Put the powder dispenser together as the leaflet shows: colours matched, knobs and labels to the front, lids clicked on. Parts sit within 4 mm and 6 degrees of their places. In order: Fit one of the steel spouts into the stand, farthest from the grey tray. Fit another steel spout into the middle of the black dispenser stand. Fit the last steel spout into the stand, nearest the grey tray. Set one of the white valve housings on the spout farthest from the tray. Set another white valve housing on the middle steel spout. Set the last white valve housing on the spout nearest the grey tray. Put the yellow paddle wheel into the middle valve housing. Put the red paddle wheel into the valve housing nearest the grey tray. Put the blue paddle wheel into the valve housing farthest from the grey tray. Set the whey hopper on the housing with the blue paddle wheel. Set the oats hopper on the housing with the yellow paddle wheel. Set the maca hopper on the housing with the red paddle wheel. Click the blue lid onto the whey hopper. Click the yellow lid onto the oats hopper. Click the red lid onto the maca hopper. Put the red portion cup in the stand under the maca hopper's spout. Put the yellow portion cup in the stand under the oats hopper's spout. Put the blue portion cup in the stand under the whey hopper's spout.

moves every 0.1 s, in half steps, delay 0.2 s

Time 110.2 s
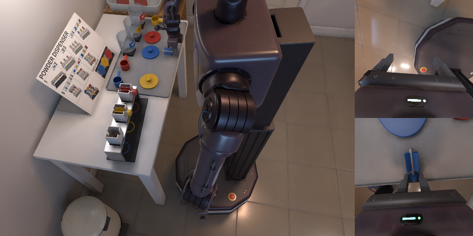C560 R481761505500600500520500598027e523628511 L509839311500600500499500600110e504695296

R484444453
R479438435
R476438425498498499500
R473440419
R473444416
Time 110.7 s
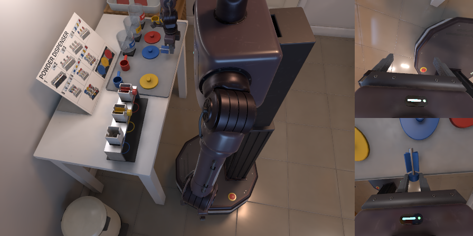C560 R477746493499600500519500598027e529626511 L509839311500600500499500600110e504695296

R471446415
R471448412500498500500
R472450413
R471452412498498499500
R470454409
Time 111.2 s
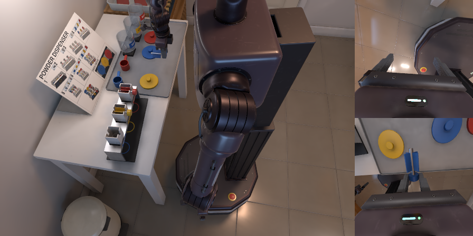C560 R469731469500600499518501598027e518629511 L509839311500600500499500600110e504695296

R471458408
R470462406499498502500
R468464405e390500466
R469468404e382482453
R469472404e380468437
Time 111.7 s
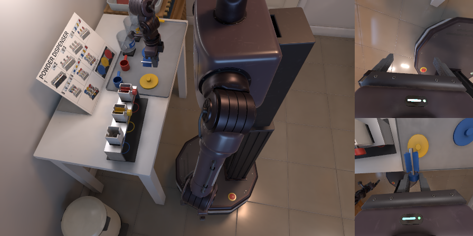C560 R460720444499600498516502599027e491632506 L509839311500600500499500600110e504695296

R468476402498498499500e391454422
R468480402e402444413
R469484404e415442405
R469488404499498502500e429460405
R468492402
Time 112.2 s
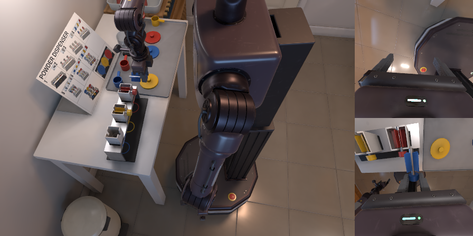C560 R450713417500600498515502599027e461619483 L509839311500600500499500600110e504695296

R469496401
R468500402
R468506402497498501500
R469508404
R469510408499498502500
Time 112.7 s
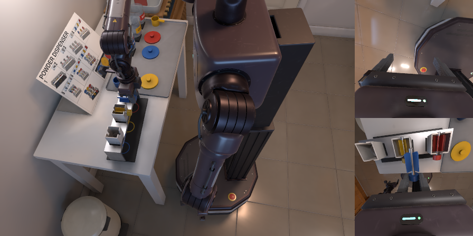C560 R441712389500600498514502599027e447618457 L509839311500600500499500600110e504695295

R471510412e487504409
R478512426
R481514446
R490514469
R495512487497498501500
